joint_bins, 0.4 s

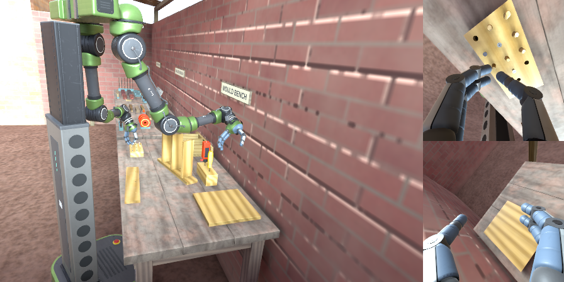R joints 11 23 78 -79 -97 -149, 474 -493 321, -65 -49 -57, -35 87 -35, 94, tips 0 -56 145, 12 55 147, -12 55 147. L joints 41 -1 88 39 -95 79, 396 398 74, 0 0 -100, 49 -87 0, 8, tips 0 13 145, 12 -12 147, -12 -12 147. Torso joints 749. Base. Camera -457 -1317 745, 66 68 -31, 73 -67 8

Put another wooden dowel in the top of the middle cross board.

128 128 128 128 128 128 191 128 128 128 128 128 128 128 128 128 128 129 123 128 133 127 16 128 128 128 128 128 128 128 128 128 128 128 128 128
